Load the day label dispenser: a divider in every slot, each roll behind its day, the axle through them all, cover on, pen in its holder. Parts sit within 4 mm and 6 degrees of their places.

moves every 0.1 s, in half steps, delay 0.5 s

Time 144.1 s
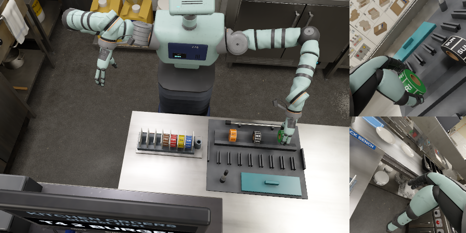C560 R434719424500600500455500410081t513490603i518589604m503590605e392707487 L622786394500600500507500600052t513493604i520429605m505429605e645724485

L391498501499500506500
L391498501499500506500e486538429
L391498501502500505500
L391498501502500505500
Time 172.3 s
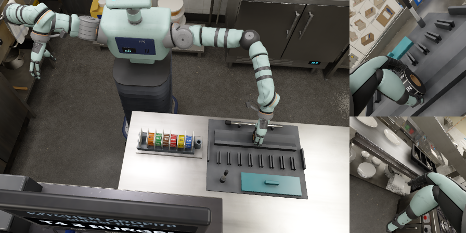C560 R371719432500600500456500410081t513490603i518589604m503590605e328707495 L594795396500600500507500600052t513494605i520430606m506429605e583734488

L492410502
L481402501
L452426502501500503500
L422458502502500505500
L402480500
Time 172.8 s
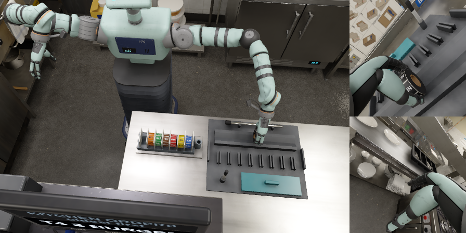C560 R372719432500600500456500410081t513490603i518589604m503590605e328707495 L594791396500600500507500600052t513494605i520430605m506429605e583733489

L394494500500500504500
L389498500501502507500
L389498500500502509500
L391498501500500509500
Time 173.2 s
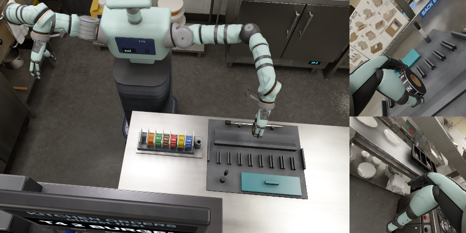C560 R371719432500600500456500410081t513490603i518589604m503590605e328707495 L587774396499600500507500600052t513494605i520430605m506429605e582727491

L391498501501500507500e495516466
L392498499501500507500
L390496498501500507500
L389498500501500507500
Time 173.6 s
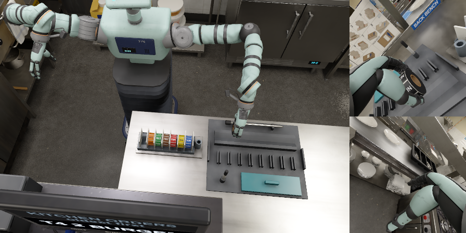C560 R371719432500600500456500410081t513490603i518589604m503590605e328707495 L566773395496600501508500600052t513494605i520430605m506429605e582726490

L391498501501500507500
L391498501499500506500
L391498501499500506500
L391498501501500507500
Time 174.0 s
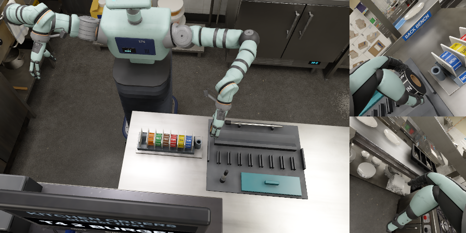C560 R371719432500600500456500410081t513490603i518589604m503590605e329707495 L542773394491600501507500600052t513494605i521430605m506429605e581730484

L392498499501500507500
L392498499501500507500
L391498501501500507500
L393498502499500506500
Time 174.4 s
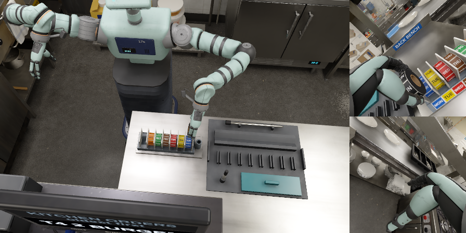C560 R371719432500600500456500410081t513490603i518589604m503590605e329707495 L518774393486599501507500600052t513494605i521430605m506429605e577736470

L395498501499500506500
L409498501499500506500
L429498501500500504500
L461496502t502479498i498511499
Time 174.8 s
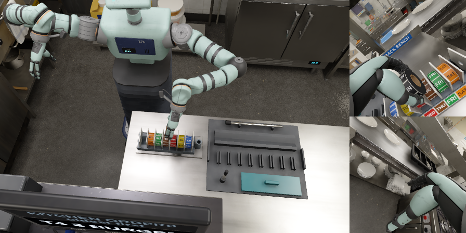C560 R371719432500600500456500410081t513490603i518589604m503590605e328707495 L493774393482598502507500600052t513494605i521430605m506429605e567741454

hold
hold
hold
hold
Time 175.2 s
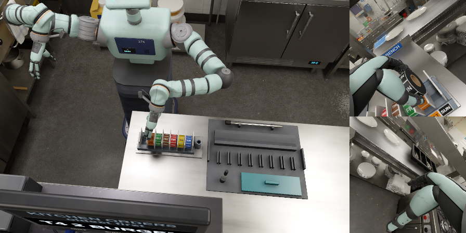C560 R371719432500600500456500410081t513490603i518589604m503590605e328707495 L468774392477597502507500600052t513494605i521430605m506429605e552743441

hold
hold
L504498502
hold
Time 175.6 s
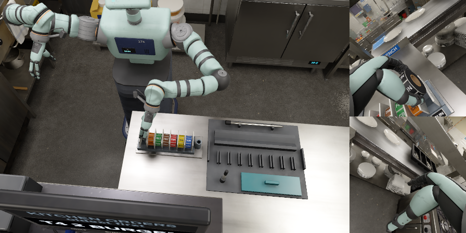C560 R371719432500600500456500410081t513490603i518589604m503590605e328707495 L465774392477597502507500600052t513494605i519430605m506430605e548743439

hold
hold
L501500503
L499504502500498500500
L499506502
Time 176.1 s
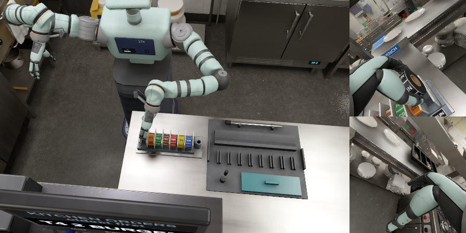C560 R371719432500600500456500410081t513490603i518589604m503590605e328707495 L465774392477597502507500600052t513495605i519430605m506430605e548743439

L502506501
L504504502
L505502503
L508500502
L506502501t500479498i500511499m499509499
